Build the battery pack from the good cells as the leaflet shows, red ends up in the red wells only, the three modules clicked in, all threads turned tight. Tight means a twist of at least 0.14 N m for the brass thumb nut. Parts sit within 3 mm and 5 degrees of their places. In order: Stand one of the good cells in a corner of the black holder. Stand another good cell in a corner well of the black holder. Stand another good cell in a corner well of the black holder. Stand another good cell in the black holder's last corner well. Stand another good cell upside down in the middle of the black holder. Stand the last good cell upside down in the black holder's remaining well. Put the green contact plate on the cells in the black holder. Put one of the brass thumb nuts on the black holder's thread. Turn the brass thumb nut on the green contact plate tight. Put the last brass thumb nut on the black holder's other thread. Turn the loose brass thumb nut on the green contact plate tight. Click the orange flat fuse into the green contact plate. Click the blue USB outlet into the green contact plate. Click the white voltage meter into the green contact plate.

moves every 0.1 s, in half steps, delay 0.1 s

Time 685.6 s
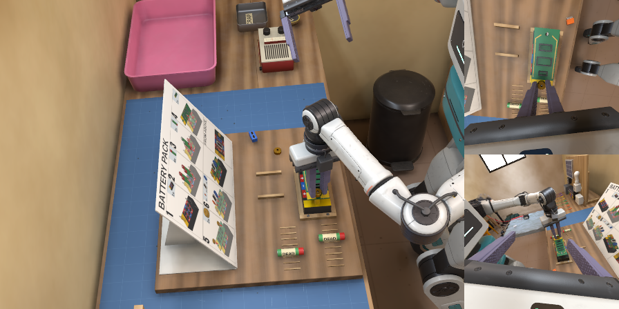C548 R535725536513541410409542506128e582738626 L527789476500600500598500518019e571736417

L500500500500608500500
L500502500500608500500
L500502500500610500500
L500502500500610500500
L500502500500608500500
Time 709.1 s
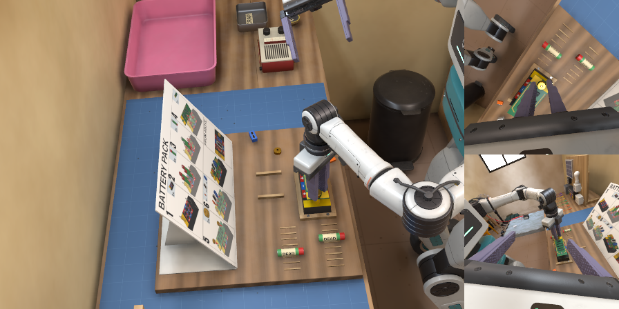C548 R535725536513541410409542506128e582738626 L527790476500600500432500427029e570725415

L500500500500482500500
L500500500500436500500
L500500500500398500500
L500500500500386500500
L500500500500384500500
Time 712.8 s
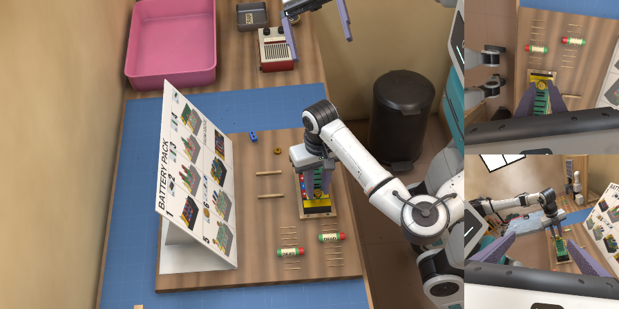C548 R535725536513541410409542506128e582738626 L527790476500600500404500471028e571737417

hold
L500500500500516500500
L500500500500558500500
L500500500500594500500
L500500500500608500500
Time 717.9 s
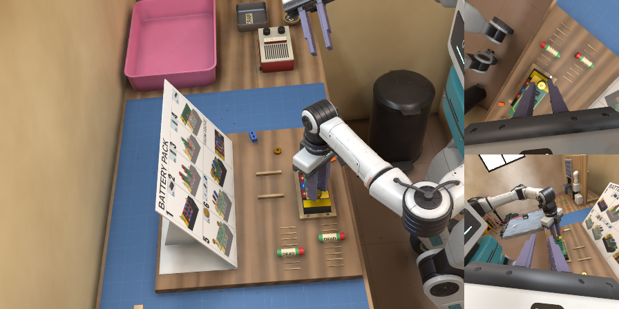C548 R534727536512542410409541507030e582738626 L527789477500600500429500430030e570725415

R467576492510510513500 L503476486507470503500
R458598488515512517500 L507476477510448505500
R452610487518514517500 L511480468516424507500
R450616488518516517500 L511486460520410506500
R450618488519514516500 L511486456524404504500e560500433
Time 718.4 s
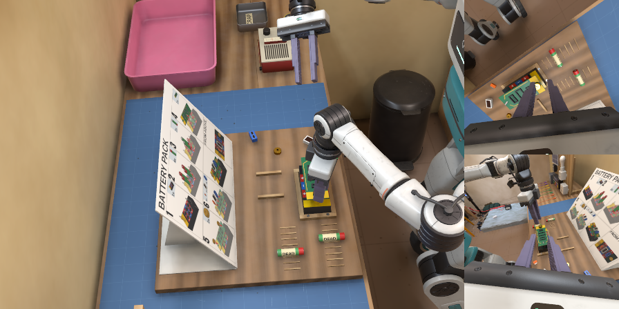C548 R524751533496553415406527521030e585744626 L529783470493599508469506405030e576724406

R450618488519514516500 L511486456527400502500e567496433
R452616490521514515500 L511486456530400503500
R453616492522514512500 L511486456532402502500
R454614491521512511500 L509486454533402501500
R459604490520510509500 L509486454535404500500
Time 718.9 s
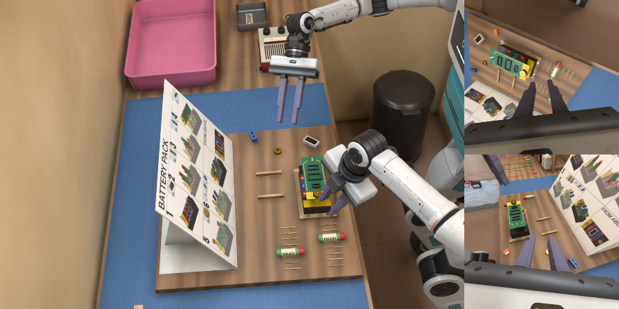C548 R510784530479566428407508535030e585752622 L532779458475595521556532424030e595724388

R468586494516508507500 L509486454538406498500
R479562496509506504500 L508484453541406498500
R489536497506504501500 L510484452544406499500
R496516500 L510484452547408500500
L509484450549410500500
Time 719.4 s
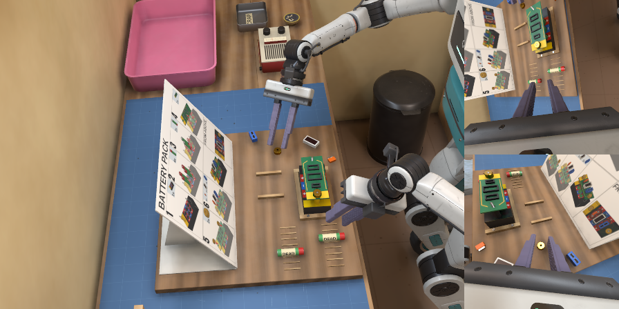C548 R504802528472572436409501540030e583757616 L535775445454586524589545512030e618722378

L509482450553412503500
L511482449556414503500
L512484450556418503500
R500500500 L509486454554426504500e570478504
L508488463545442505500
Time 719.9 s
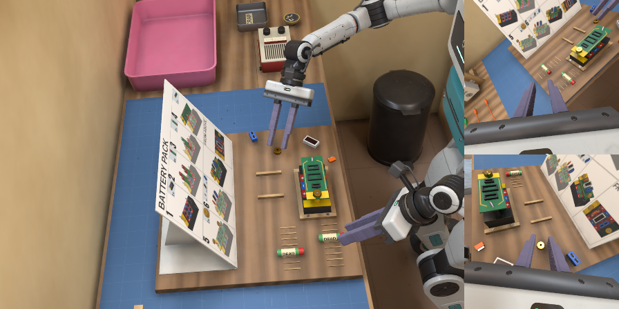C548 R504802528472572436409500541030e583757615 L538770431433572518545519588030e642713376

L503490475531460504500
L502496485517478501500
L500500493507492500500
hold
hold
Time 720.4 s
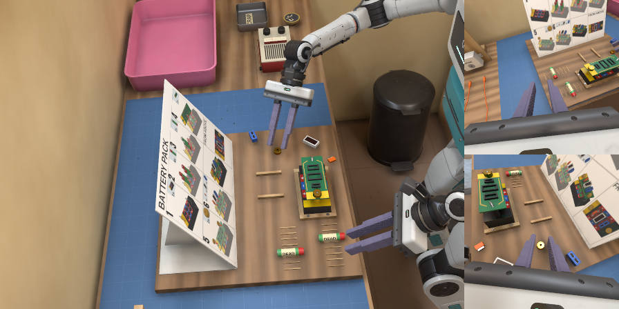C548 R504802528472572436409500541030e583757615 L539769426427567515520500598030e651711377

R500504500
R500510500
R500518500501500502500
R500522500
R500518500
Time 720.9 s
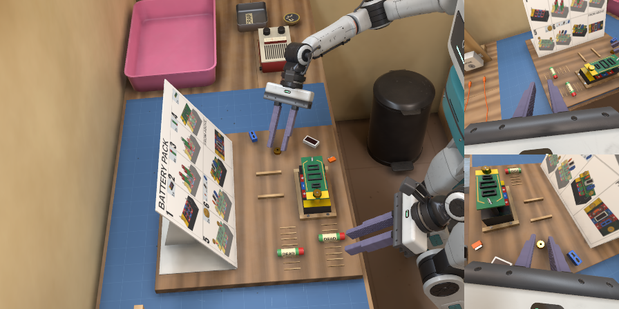C548 R504804528471572437409499541030e584758615 L539769426427567515520500598030e651711377

R500512500
hold
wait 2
R500500500500500500470
hold
hold
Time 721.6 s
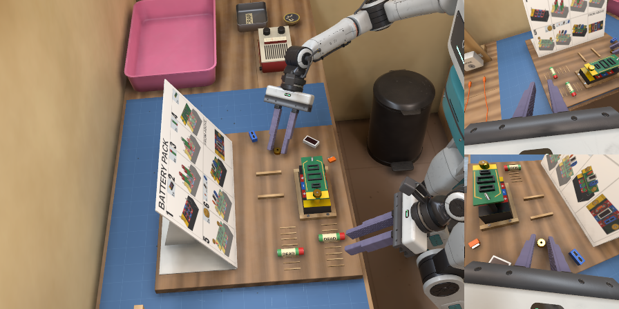C548 R504807528471572437409499541030e584759615 L539769426427567515520500598030e651711377

hold
hold
hold
R499494498
R502486496
R510470489500498500500
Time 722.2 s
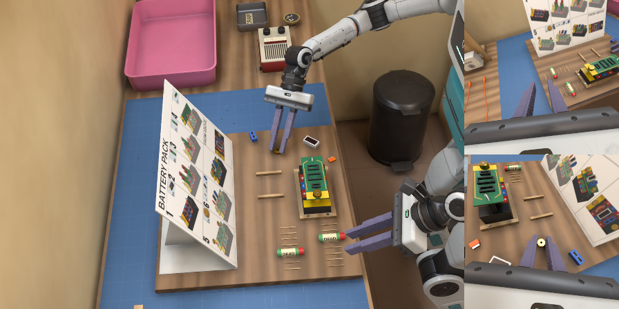C548 R504806528472572437409500541021e584759615 L539769426427567515520500598030e651711377

R520450479500496500500
R534436463500492500500
R546428448500488500500
R557430437499486498500
R563440431499486498500
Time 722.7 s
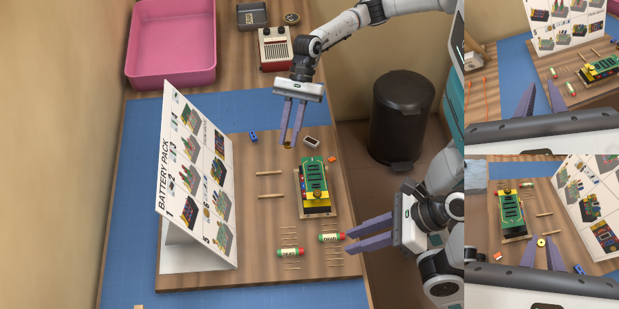C548 R513790518476572435406499534021e582755615 L539769426427567515520500598030e651711377

R561460435500486500500
R549482446500488500500
R533496461500492500500
R518506480
R509506492499498498500
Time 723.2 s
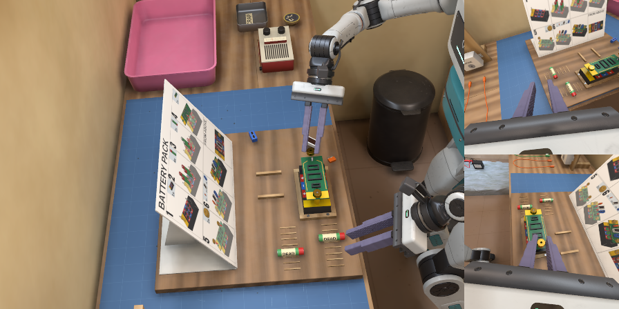C548 R526783504482572433403499525021e577753611 L539769426427567515520500598030e651711377

R502504499
hold
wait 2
R500500500
R499502498499500503500
R501506497
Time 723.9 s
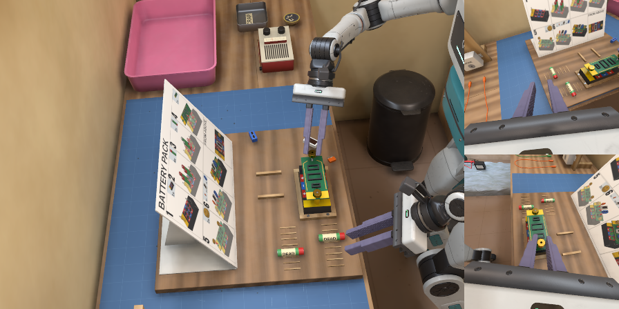C548 R526784504483572433403500524021e578754610 L539769426427567515520500598030e651711377

R500510500
R500512500
R500512500
R500510500
R500508500
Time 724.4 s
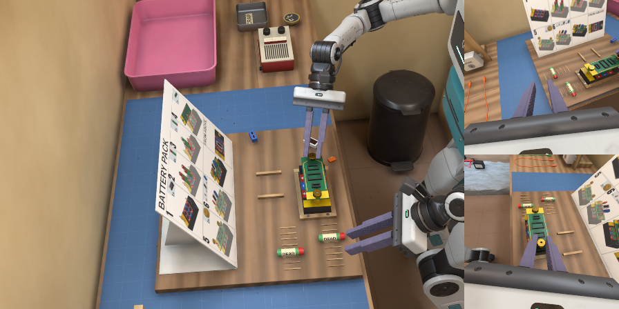C548 R526787503482572433403499524021e578755610 L539769426427567515520500598030e651711377

hold
hold
R500500500500500500510
R500500500500500500508
hold
hold
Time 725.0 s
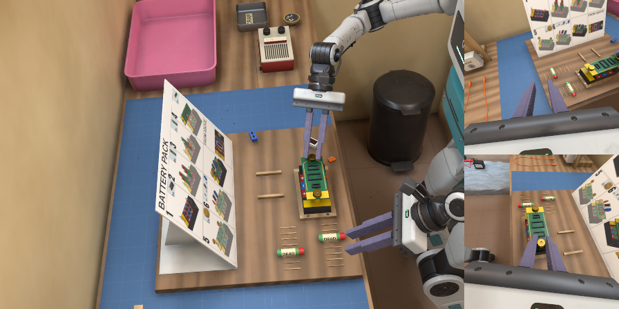C548 R526788503483572433403499524021e579756610 L539769426427567515520500598030e651711377

R500500500503500501500
R502502499518500496500
R502504499540500489500
R499506503567500483500
R501506509586500475500 L500500500
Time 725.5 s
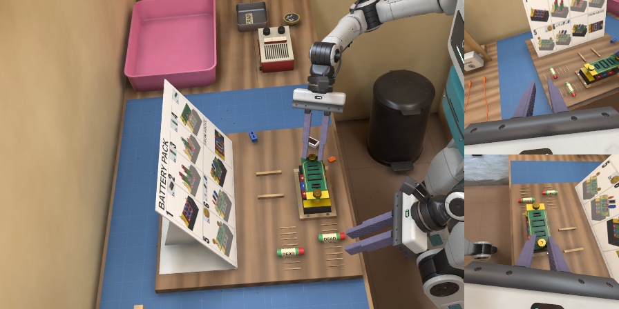C548 R527788503485582444403499524029e573751604 L539769426427567515520500598030e651711377

R502502511579500480500
R502500508557500486500
R501500506531500493500
R501500502511500498500
R500500500
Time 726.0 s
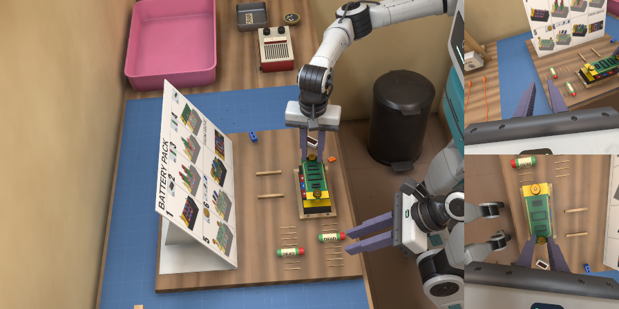C548 R527789505500600500403500524029e559733572 L539769426427567515520500598030e651711377

R500500500
R500500500498500501471
hold
hold
hold
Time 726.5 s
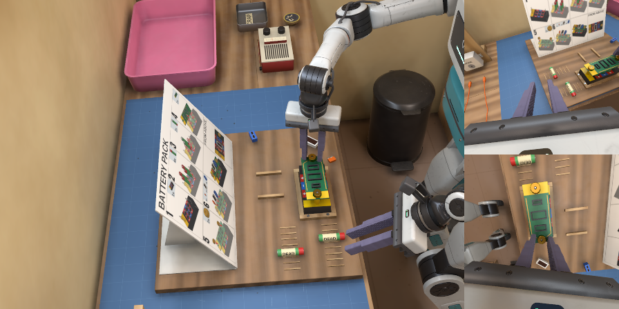C548 R527789505500600500403500524025e559733572 L539769426427567515520500598030e651711377

R500500500500506500500
R500500500500544500500
R500500500500588500500
R500500500500608500500
R500500500500614500500
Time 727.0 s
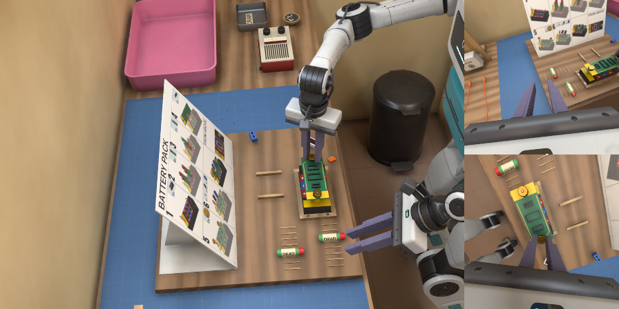C548 R527789505500600500416500555021e559734572 L539769426427567515520500598030e651711377

R500500500500614500500e501504497
R500500500500614500500
R500500500500614500500
R500500500500614500500e499494503
R500500500500614500500
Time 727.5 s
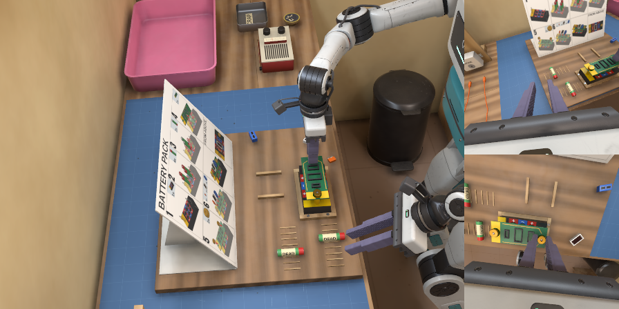C548 R527789505500600500509500600021e560736571 L539769426427567515520500598030e651711377

R500500500500614500500
R500500500500614500500e502506499
R500500500500614500500e498492504
R500500500500614500500
R500500500500610500500
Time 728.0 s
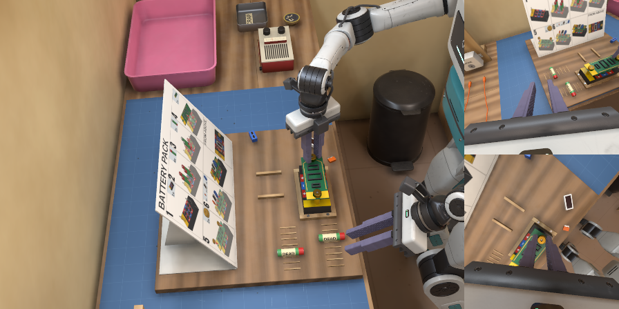C548 R527789505500600500592500538021e560735571 L539769426427567515520500598030e651711377

R500500500500572500500
hold
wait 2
R500500500500500500510
R500500500500500500507
hold
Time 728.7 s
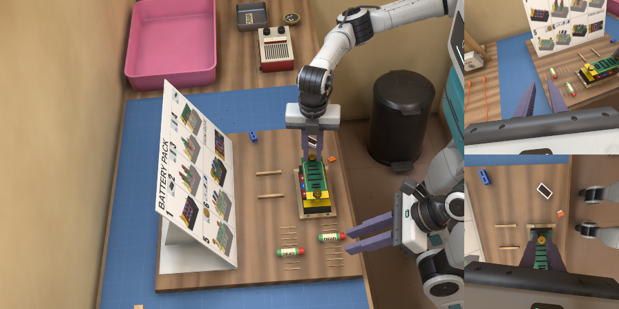C548 R527789505500600500599500486021e560736571 L539769426427567515520500598030e651711377

hold
hold
hold
R500500500500478500500
R500500500500432500500
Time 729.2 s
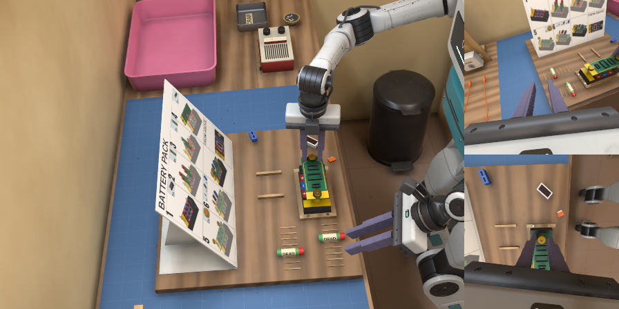C548 R527789505500600500599500488028e560736571 L539769426427567515520500598030e651711377

R498500501500396500500
R498500501500386500500
R500500500500384500500
R500500500500384500500
R502500499500384500500
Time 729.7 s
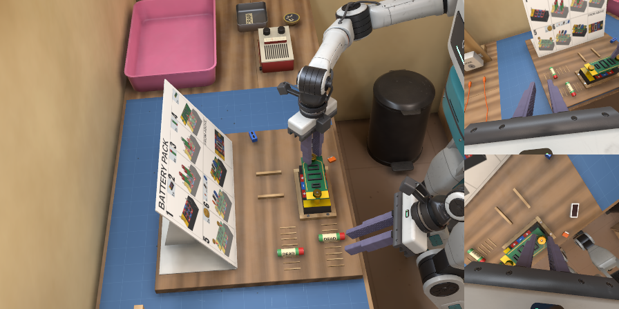C548 R527789505500600500565500576028e559732572 L539769426427567515520500598030e651711377

R500500500500384500500
R500498500499382498500
R500500500499382498500
R500500500498384501500
R500500500498384501500
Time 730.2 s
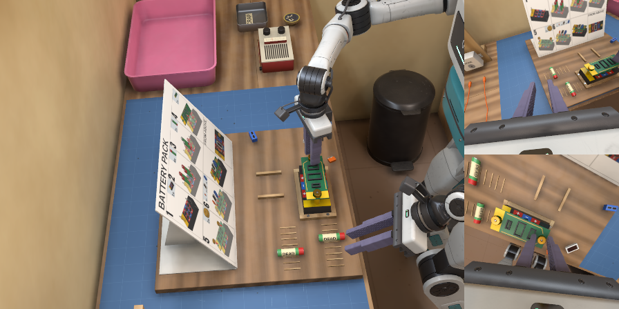C548 R527789505500600500460500592028e559729573 L539769426427567515520500598030e651711377

R500500500500384500500
R500500500500384500500
R500500500500384500500
R500498500500384500500
R500500500500384500500
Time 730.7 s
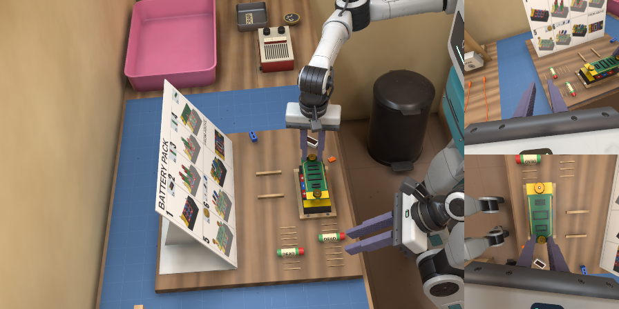C548 R527789505500600500400500506028e558726574 L539769426427567515520500598030e651711377

R500500500500384500500
R500500500502382499500
R500500500502382499500
R500500500500384500500
R500500500499384498500
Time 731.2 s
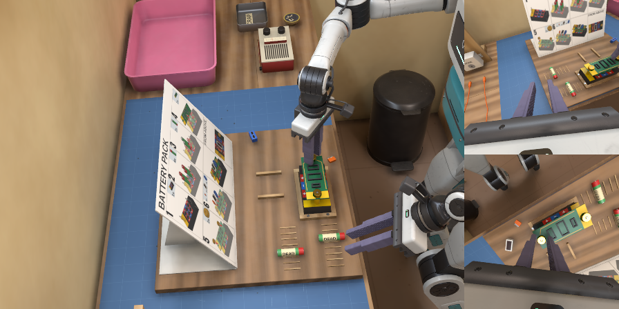C548 R527789505500600500451500413028e558724573 L539769426427567515520500598030e651711377

R500500500500384500500
R500500500500384500500e501504502
R500500500500384500500
R500500500500384500500
R500500500500406500500
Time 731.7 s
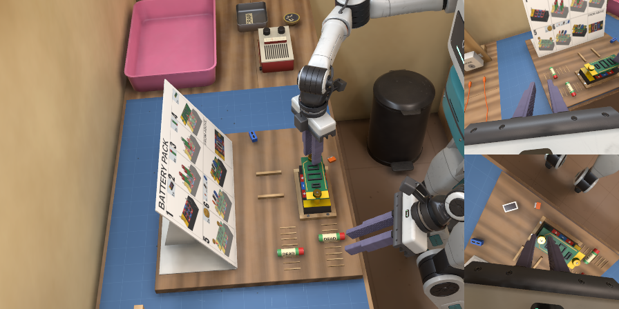C548 R527789505500600500556500417028e558724574 L539769426427567515520500598030e651711377

R500500500500452500500
hold
hold
R500500500500500500472
hold
hold
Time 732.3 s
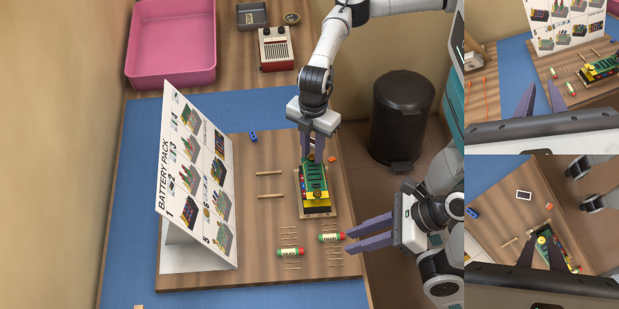C548 R527789505500600500580500439028e558723574 L539769426427567515520500598030e651711377

hold
R500500500500506500500
R500500500500544500500
R500500500500590500500
R500500500500612500500
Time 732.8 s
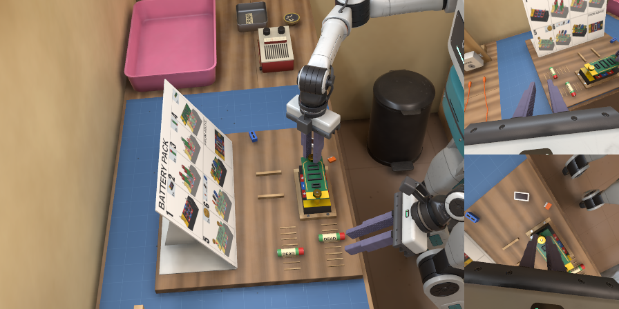C548 R527789505500600500570500429020e558723574 L539769426427567515520500598030e651711377

R500500500500616500500
R500500500500616500500
R500500500500616500500
R500500500500616500500
R500500500500616500500
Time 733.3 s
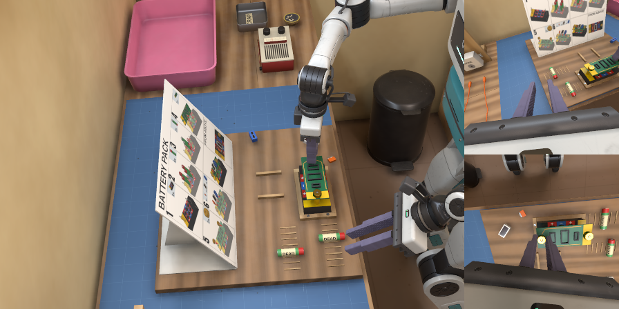C548 R527789505500600500469500405020e558724574 L539769426427567515520500598030e651711377

R500500500500616500500
R500500500500616500500
R500500500500616500500e502512499
R500500500500616500500
R500500500500616500500
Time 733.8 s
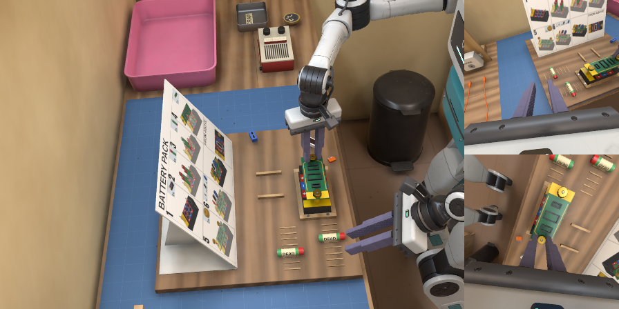C548 R527789505500600500401500484020e558726574 L539769426427567515520500598030e651711377

R500500500500616500500
R499500498500616500500
R499500498500616500500
R500500500500616500500
R500500500500616500500
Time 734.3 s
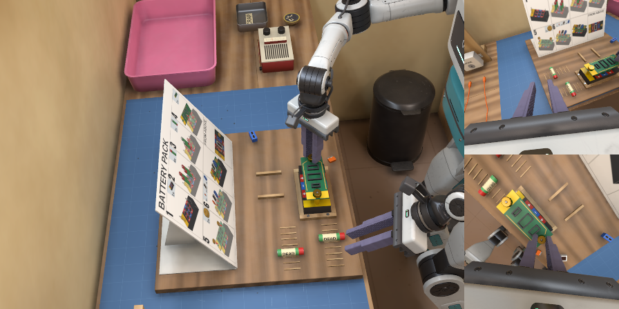C548 R527789505500600500442500581020e558728573 L539769426427567515520500598030e651711377

R500500500500616500500e503518498
R500500500500616500500
R500500500500616500500
R500500500501616502500
R500500500501616502500
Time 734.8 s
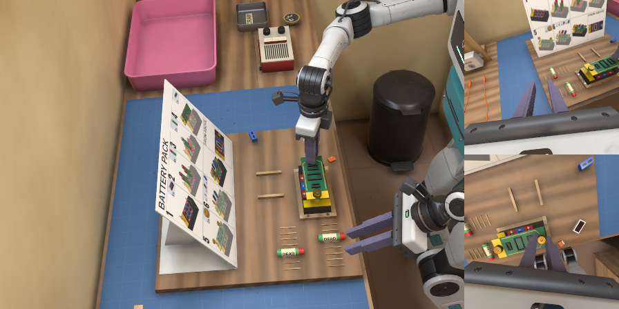C548 R527789505500600500546500589020e559732572 L539769426427567515520500598030e651711377

R501500502500616500500
R500500500500616500500
R500500500500610500500
R500500500500572500500
R500500500500526500500
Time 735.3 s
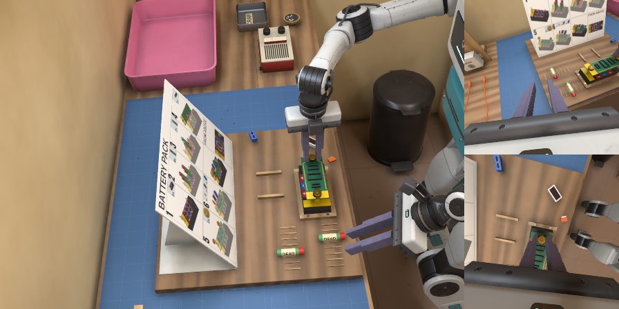C548 R527789505500600500600500500020e560735572 L539769426427567515520500598030e651711377

hold
R500500500500500500500
R500500500500500500510
R500500500500500500508
hold
hold
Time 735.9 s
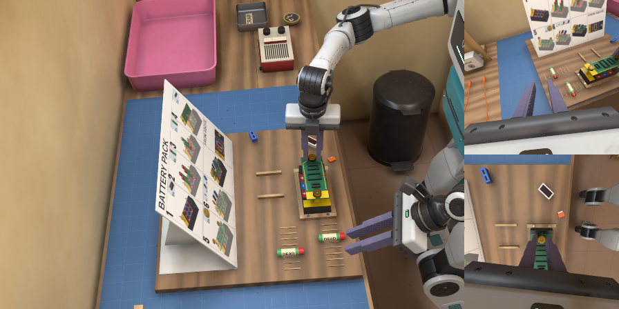C548 R527789505500600500599500488030e560735571 L539769426427567515520500598030e651711377

R500500500500494500500
R500500500500456500500
R500500500500410500500
R500500500500388500500
R501500502500386500500
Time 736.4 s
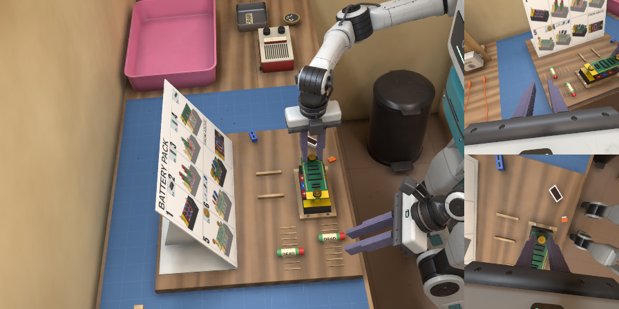C548 R527789505500600500597500523028e560734572 L539769426427567515520500598030e651711377

R500500500500384500500
R500500500500384500500
R500500500500384500500
R500500500499384498500e499496503
R500500500499384498500
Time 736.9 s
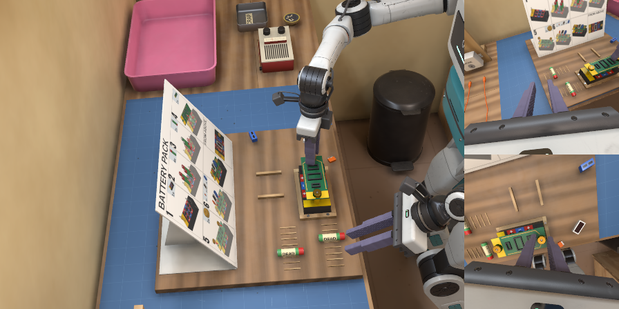C548 R527789505500600500524500597028e559730573 L539769426427567515520500598030e651711377

R502500499500384500500
R500500500500384500500
R500500500500384500500
R500500500500384500500
R500500500500384500500
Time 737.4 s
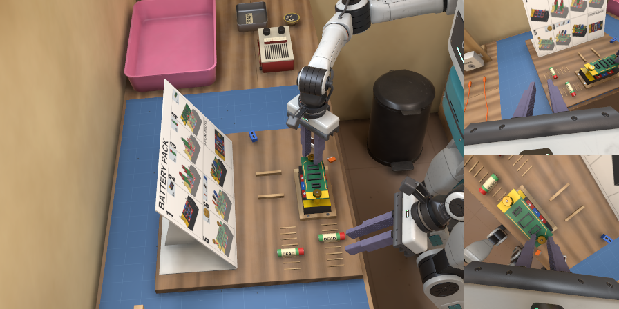C548 R527789505500600500424500565028e558728573 L539769426427567515520500598030e651711377

R498498501499384498500
R500500500499384498500
R500500500500384500500
R500500500500384500500
R500500500500384500500
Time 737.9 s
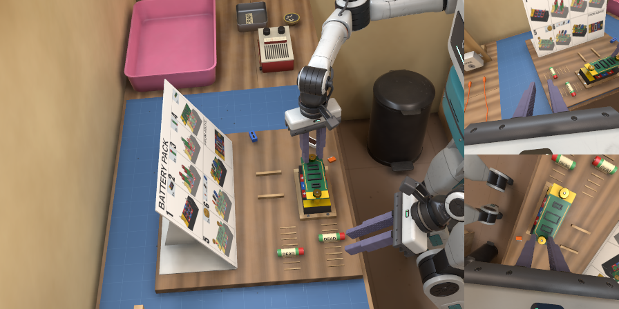C548 R527789505500600500408500461028e558725574 L539769426427567515520500598030e651711377

R500500500500384500500
R500500500500384500500
R500500500500384500500
R500500500500384500500
R500500500500384500500
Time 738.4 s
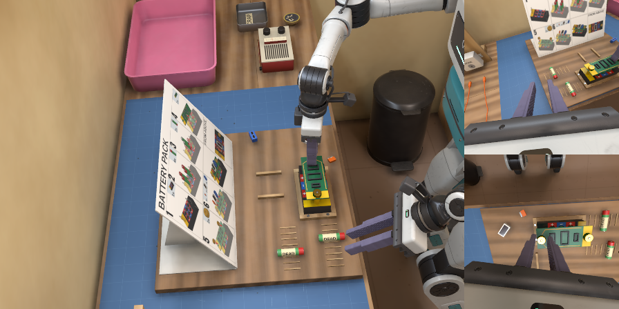C548 R527789505500600500494500400028e558723574 L539769426427567515520500598030e651711377

R500500500502384499500
R500500500500390500500
R500500500500428500500
R498500501500474500500
hold
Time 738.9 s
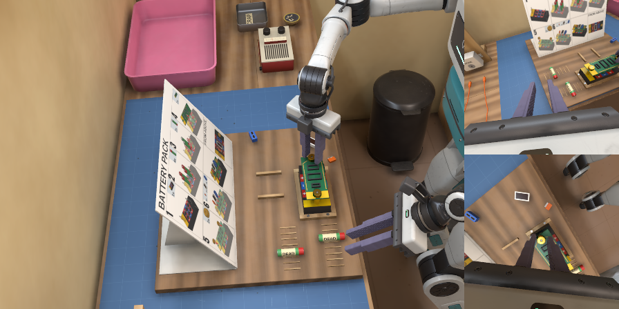C548 R527789505500600500579500438028e558722574 L539769426427567515520500598030e651711377

R500500500500500500500
hold
R500500500500500500472
hold
hold
hold
